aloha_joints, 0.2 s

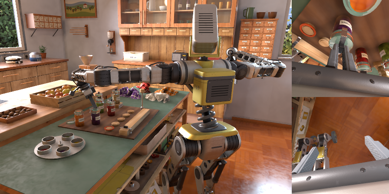R joints 9 87 10 128 -80 107 -140, 295 -359 227, 0 0 -100, 0 -100 0, 110. L joints 93 95 -100 76 113 -90 74, 315 556 130, 3 -37 -93, 100 8 0, 11. Torso joints 404. Base. Camera -998 619 555, 92 -27 -28, -28 -96 1
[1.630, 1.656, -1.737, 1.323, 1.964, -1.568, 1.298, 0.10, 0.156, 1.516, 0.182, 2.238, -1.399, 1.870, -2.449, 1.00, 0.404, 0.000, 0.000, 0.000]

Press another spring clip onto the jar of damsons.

[1.640, 1.658, -1.716, 1.324, 1.957, -1.594, 1.307, 0.00, 0.156, 1.515, 0.183, 2.238, -1.400, 1.870, -2.449, 1.00, 0.404, 0.000, 0.000, 0.000]
